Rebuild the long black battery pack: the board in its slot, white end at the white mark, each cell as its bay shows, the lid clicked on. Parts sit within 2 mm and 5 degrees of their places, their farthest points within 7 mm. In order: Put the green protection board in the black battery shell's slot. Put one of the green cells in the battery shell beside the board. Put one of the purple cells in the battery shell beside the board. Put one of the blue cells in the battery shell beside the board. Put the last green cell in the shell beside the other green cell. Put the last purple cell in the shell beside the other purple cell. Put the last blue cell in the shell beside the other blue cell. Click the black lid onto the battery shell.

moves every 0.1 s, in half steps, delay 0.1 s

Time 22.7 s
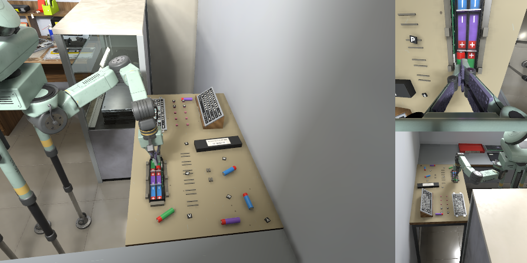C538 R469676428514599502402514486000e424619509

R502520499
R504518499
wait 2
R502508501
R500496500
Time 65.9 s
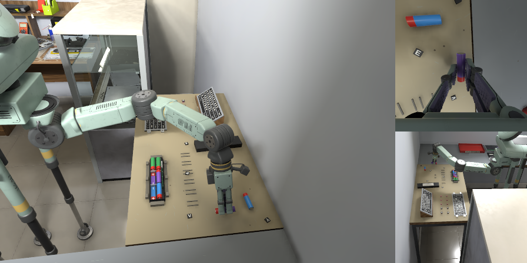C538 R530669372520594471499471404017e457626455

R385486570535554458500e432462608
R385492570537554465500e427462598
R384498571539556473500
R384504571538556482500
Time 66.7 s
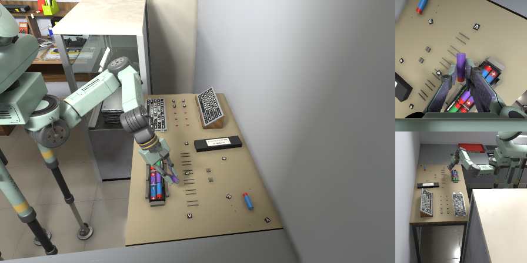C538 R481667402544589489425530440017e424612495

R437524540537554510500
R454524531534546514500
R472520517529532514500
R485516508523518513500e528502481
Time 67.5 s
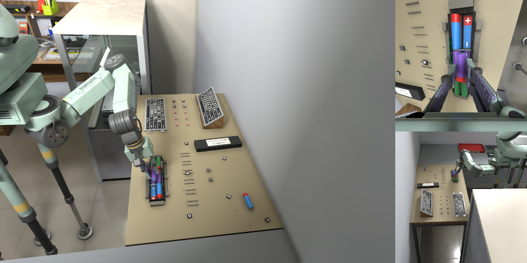C538 R467674410530595504406531486017e424612494

R498506499
R495512496
R495516496
R497516497
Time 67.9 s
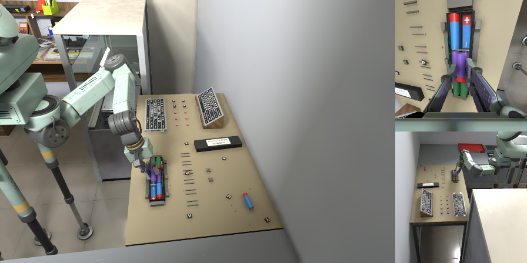C538 R466675410530595504406531486017e425612494

R498512499
R500508500500500500510
R500502500498500499506
R500500500
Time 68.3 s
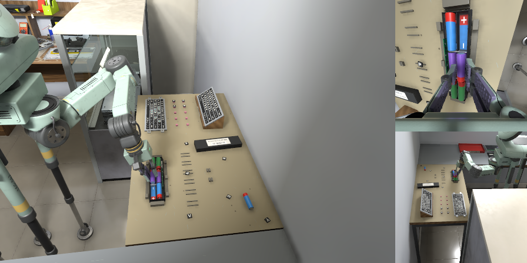C538 R466678410530595504406531486019e425613494

R498502499500500500500
hold
hold
R496492499
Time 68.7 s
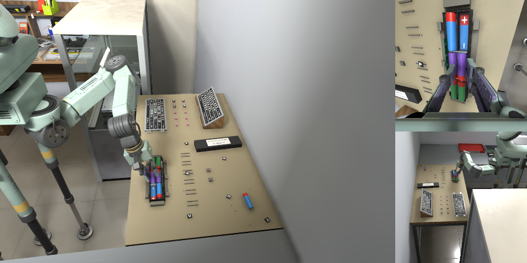C538 R466677410531595504406531486023e425613494

R494484498499500502500
R498482501499500512500
R503488503498500522488
R506494502497500524500
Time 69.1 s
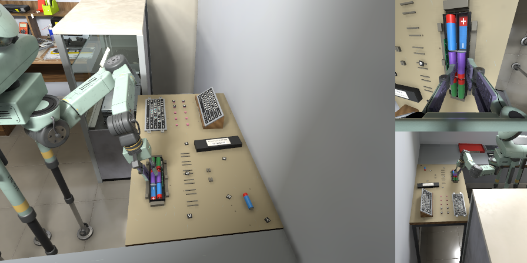C538 R465675409528596504405528486023e425612494

R506498502497500520500
R502500501499500512500
hold
R500500500500500500500
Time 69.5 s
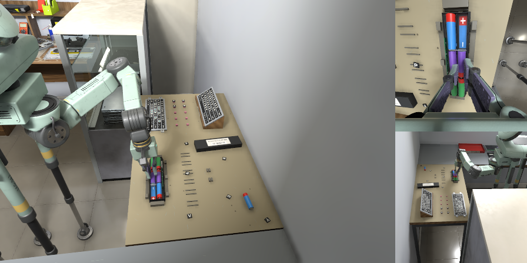C538 R466674410514599502402514486011e427614493

R500500500500500500489
hold
hold
hold
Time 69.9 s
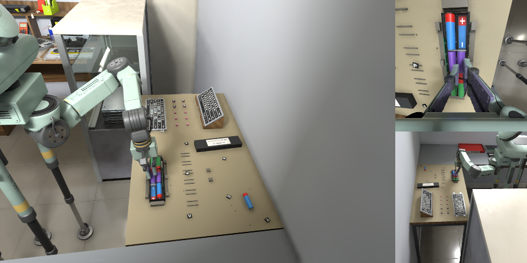C538 R466674410514599502402514486000e427614493

hold
R502508501
R500514500
R500518500
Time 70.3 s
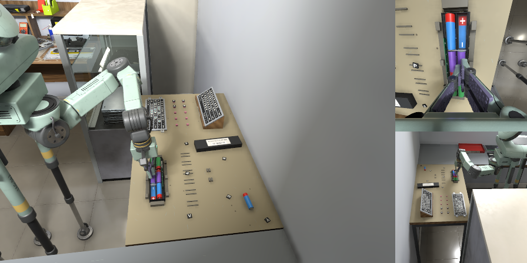C538 R466675410514599502402514486000e427614493

R500518500
R500516500
R502518501
R502520501
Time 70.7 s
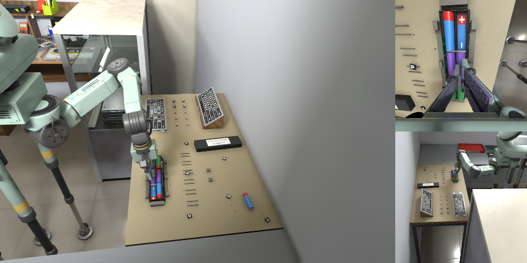C538 R466677410514599502402514486000e428615494

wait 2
R500508500
R500496500
R500486500
R502478499499496498520
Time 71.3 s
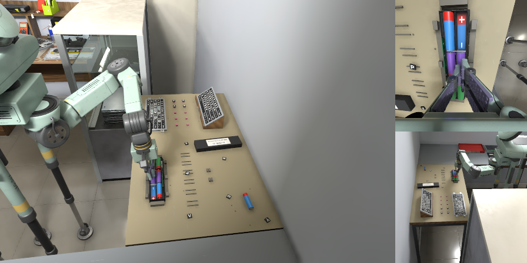C538 R466676410514599502402514486000e427615493

R514470496494488490500
R529466494489478480500
R543468489482462474500
R552474485478448475500
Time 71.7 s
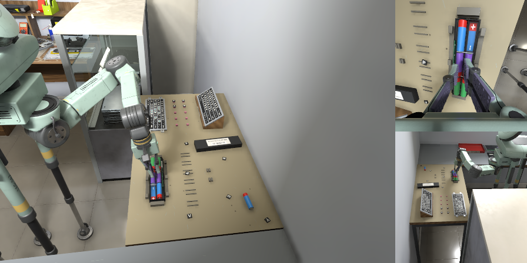C538 R470670409523597499406522474016e426613494

R561480484471438477500
R563484484468436481500
R565488483465434484500
R563492482464436488500
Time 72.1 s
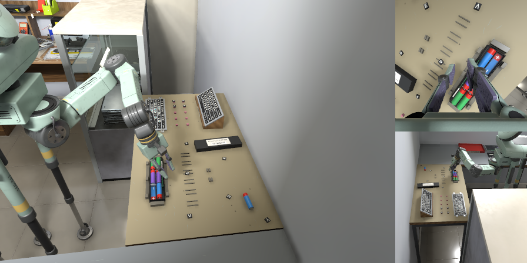C538 R483666405539592493431524432026e425611494

R566494481463436492500
R567494482462436494500e530520483
R567496482463436498500
R565500483462436502500
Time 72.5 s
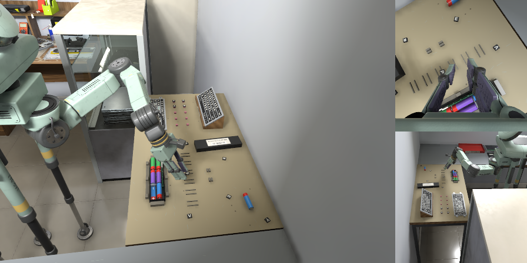C538 R497665402548587490471505404026e430613491

R565500483462438502500
R567500482462438502500
R568500480462438504500
R568502480461438506500
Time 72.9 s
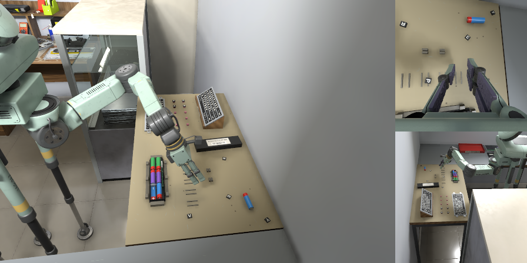C538 R511665398551586489516478404026e437617485

R566504481463438506500
R567504482463438506500
R567504482465438507500
R567506482467438507500
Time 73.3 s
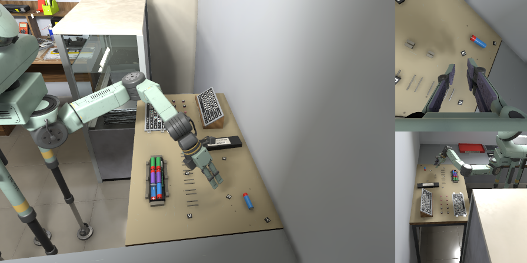C538 R525665394551585489556457429026e445622478

R566508481468438510500
R567512482470436512500
R566514481475436514500
R566516479479434515500
